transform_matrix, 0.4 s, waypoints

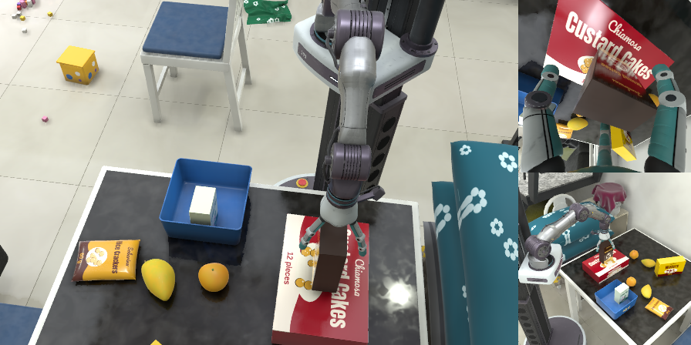R 381 358 218, 1 1 -100, 70 72 1, 119, tips 0 -68 124, 60 35 123, -60 34 123. Camera 871 719 1141, -39 -49 -78, -79 61 2
matrix: -0.718 0.696 0.009 0.381 0.696 0.718 0.008 0.358 -0.001 0.012 -1.000 0.218; gripper: 0.119; thumb: 0.000 -0.068 0.124; index: 0.060 0.035 0.123; middle: -0.060 0.034 0.123

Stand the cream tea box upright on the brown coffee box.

matrix: -0.712 0.702 0.002 0.390 0.702 0.712 0.001 0.336 -0.001 0.002 -1.000 0.285; index: 0.059 0.035 0.123; middle: -0.060 0.035 0.123
